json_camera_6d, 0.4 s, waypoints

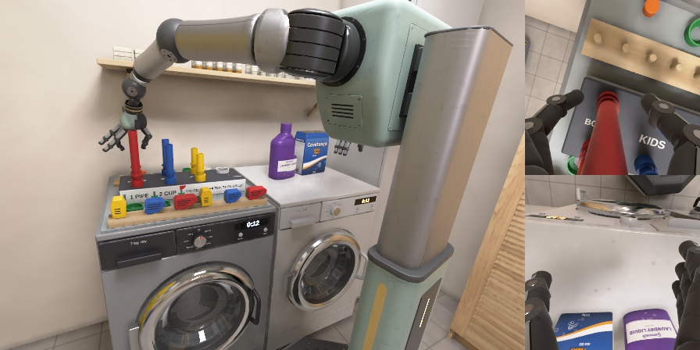R 390 -112 1095, -6 95 30, -80 13 -58, 126, tips 0 -75 145, 23 74 147, 0 74 147, -23 74 147. L -514 -114 984, -29 80 52, 75 -15 65, 59, tips 0 39 145, 23 -102 129, 0 -38 146, -23 -99 132. Base. Camera 409, 6 -95 -30
{"right": {"position": [0.390, -0.112, 1.095], "rotation": [0.593, 0.280, -0.755, -0.802, 0.133, -0.582], "gripper": 0.126, "thumb": [0.000, -0.075, 0.145], "index": [0.023, 0.074, 0.147], "middle": [0.000, 0.074, 0.147], "ring": [-0.023, 0.074, 0.147]}, "left": {"position": [-0.514, -0.114, 0.984], "rotation": [-0.598, -0.576, 0.558, 0.748, -0.149, 0.647], "gripper": 0.059, "thumb": [0.000, 0.039, 0.145], "index": [0.023, -0.102, 0.129], "middle": [0.000, -0.038, 0.146], "ring": [-0.023, -0.099, 0.132]}, "base": [0.000, 0.000, 0.000]}

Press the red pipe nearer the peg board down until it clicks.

{"right": {"position": [0.388, -0.112, 1.097], "rotation": [0.594, 0.277, -0.756, -0.803, 0.134, -0.581], "gripper": 0.126, "thumb": [0.000, -0.075, 0.145], "index": [0.023, 0.074, 0.147], "middle": [0.000, 0.074, 0.147], "ring": [-0.023, 0.074, 0.147]}, "left": {"position": [-0.517, -0.095, 0.991], "rotation": [-0.597, -0.577, 0.557, 0.747, -0.147, 0.648], "gripper": 0.059, "thumb": [0.000, 0.039, 0.145], "index": [0.023, -0.103, 0.129], "middle": [0.000, -0.037, 0.146], "ring": [-0.023, -0.101, 0.130]}, "base": [0.000, 0.000, 0.000]}
